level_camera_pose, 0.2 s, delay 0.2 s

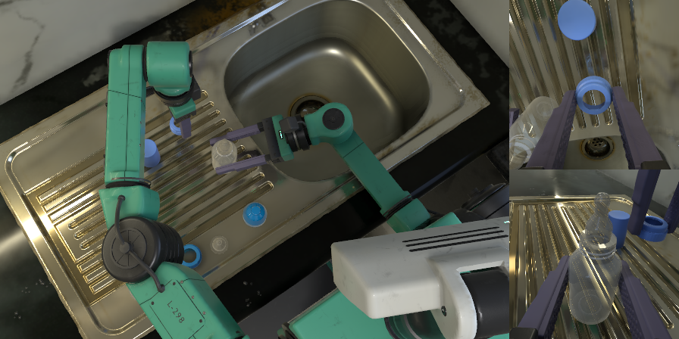R -14 1048 363, -94 28 -20, -21 0 98, 47. L -89 1018 419, 0 100 -1, -47 1 88, 39. Camera 1098, 5 95 30, 100 -5 0
R496762341406528480479500598047 L478754355500600499453501588039

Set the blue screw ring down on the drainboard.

R496762341406528480479500598038 L478770354500600500463500593029
